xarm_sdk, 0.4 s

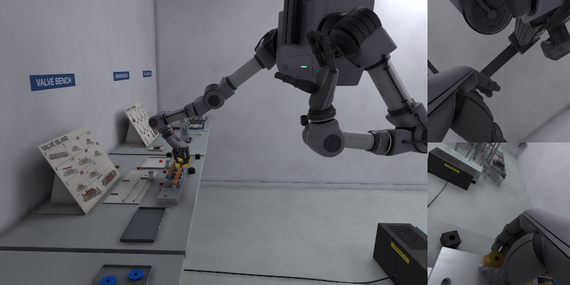R 395 -497 87, -1 0 -100, -80 60 0, 24, tips 15 27 124, 22 65 125, 5 65 125, -11 40 66, -27 38 60. L 244 277 573, 76 -17 62, 61 -13 -78, 96, tips 15 12 123, 26 -105 124, 5 -106 125, -16 -106 122, -40 -102 103. Base. Camera 635 948 545, -26 -93 -24, -96 27 1
right.set_servo_cartesian([394.9, -497.3, 86.8, 179.9, -0.4, -127.2])
right.set_gripper_position(211)
right.move_thumb(14.7, 26.6, 123.9)
right.move_index(22.1, 65.4, 125.4)
right.move_middle(5.0, 65.3, 125.3)
right.move_ring(-11.3, 40.3, 66.1)
right.move_little(-27.1, 37.8, 59.6)
left.set_servo_cartesian([244.2, 277.4, 573.1, -51.5, 0.2, -102.7])
left.set_gripper_position(850)
left.move_thumb(15.0, 12.0, 123.1)
left.move_index(25.9, -105.5, 124.4)
left.move_middle(5.0, -106.2, 125.3)
left.move_ring(-16.1, -106.3, 121.7)
left.move_little(-39.7, -102.1, 103.2)
base.move(0.0, 0.0, 0.0)

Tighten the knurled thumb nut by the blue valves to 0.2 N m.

right.set_servo_cartesian([394.8, -497.8, 86.7, 180.5, -0.5, -148.7])
right.set_gripper_position(58)
right.move_thumb(15.5, 32.1, 122.7)
right.move_index(22.0, 60.7, 124.7)
right.move_middle(5.0, 60.8, 124.2)
right.move_ring(-11.5, 40.1, 65.7)
right.move_little(-27.1, 37.8, 58.7)
left.move_thumb(15.0, 11.9, 123.1)
left.move_index(25.9, -105.4, 124.4)
base.move(-0.1, 0.0, 0.0)
